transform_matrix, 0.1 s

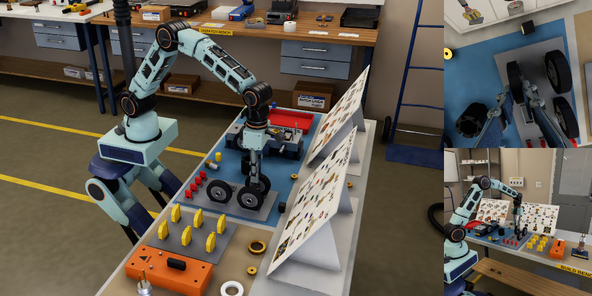R 556 -166 87, 0 1 -100, 0 -100 -1, 18. Base. Camera 877 -1221 848, -33 79 -51, 93 37 -3
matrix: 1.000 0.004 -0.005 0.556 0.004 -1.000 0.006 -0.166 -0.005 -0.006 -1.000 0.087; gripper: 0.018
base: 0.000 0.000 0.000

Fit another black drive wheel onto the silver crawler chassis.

matrix: 1.000 0.004 -0.004 0.556 0.005 -1.000 0.005 -0.165 -0.004 -0.005 -1.000 0.094; gripper: 0.000
